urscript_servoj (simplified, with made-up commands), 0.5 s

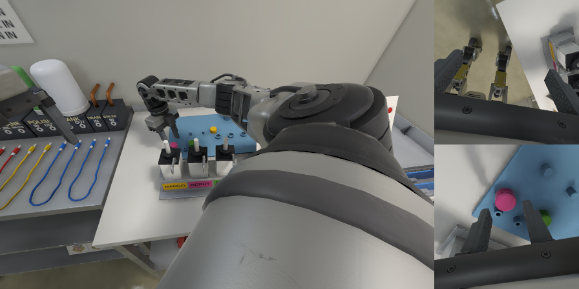R joints 56 46 -57 56 -111 94 8, 479 -420 53, -20 1 -98, -6 -100 0, 42. L joints 117 -1 -99 80 -62 87 -103, 396 -78 335, 0 0 -100, 0 -100 0, 110. Torso joints 462. Base. Head -61 46. Camera 80 -70 537, 34 -61 -72, -87 -49 0
right: servoj([0.9709, 0.8110, -0.9977, 0.9824, -1.9405, 1.6402, 0.1352])
right: rq_move(158)
left: servoj([2.0454, -0.0097, -1.7209, 1.3909, -1.0765, 1.5165, -1.7893])
left: rq_move(0)
set_torso([0.462])
set_base([0.000, 0.000, 0.0000])
set_head([-1.0574, 0.7978])

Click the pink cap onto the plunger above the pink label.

right: servoj([0.9386, 0.7733, -1.0110, 0.9119, -1.9525, 1.5716, 0.1086])
